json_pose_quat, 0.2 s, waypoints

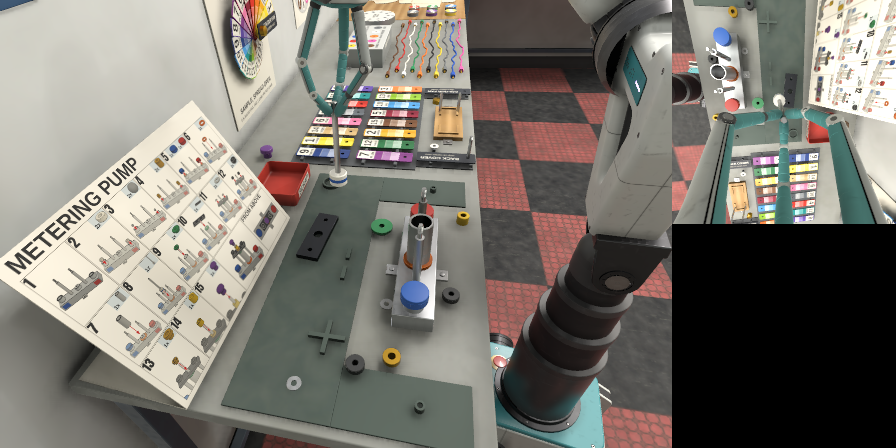R 467 45 277, 9 11 -99, 92 -38 4, 5, tips 0 -9 199, 7 3 199, -8 4 199. Base. Camera 236 583 550, 31 -68 -66, -93 -36 -7
{"arm": {"position": [0.467, 0.045, 0.277], "rotation": [0.022, -0.827, -0.557, -0.068], "gripper": 0.005, "thumb": [0.000, -0.009, 0.199], "index": [0.007, 0.003, 0.199], "middle": [-0.008, 0.004, 0.199]}, "base": [0.000, 0.000, 0.000]}

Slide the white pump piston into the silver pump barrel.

{"arm": {"position": [0.363, 0.082, 0.309], "rotation": [0.025, -0.828, -0.557, -0.065], "thumb": [0.000, 0.003, 0.194], "index": [-0.011, -0.007, 0.191], "middle": [0.011, -0.006, 0.191]}}
